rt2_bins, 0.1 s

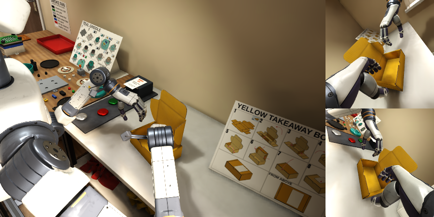R 450 -97 939, 11 16 -98, 60 78 20, 60, tips 15 10 124, 21 85 125, 4 85 125, -13 85 122, -28 87 109. L 469 99 931, 15 -22 -97, -57 78 -26, 60, tips 15 -10 124, 21 -85 125, 4 -84 125, -13 -85 122, -27 -87 109. Base. Camera 72 -609 1575, 50 64 -59, 81 -58 6

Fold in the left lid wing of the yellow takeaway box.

0 133 139 127 122 132 124 95 128 128 128 128 128 128 128 128 128 128 128 128 128 128 128 134 144 125 119 122 119 95 128 128 128 128 128 128 128 128 128 128 128 128 128 128 128 128 128 128
